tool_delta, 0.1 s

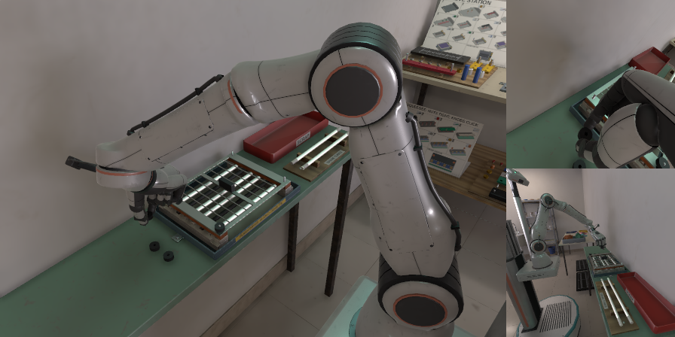R -261 623 692, -20 98 6, 28 0 96, 7, tips 22 46 176, 23 84 178, 9 64 89, -15 61 79, -31 60 72. Base. Camera 1570, -1 58 81, 100 2 0

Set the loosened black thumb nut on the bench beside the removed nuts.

R495493521501500500493t502517494i503483494m500500500r500500500l501499501 B500500500
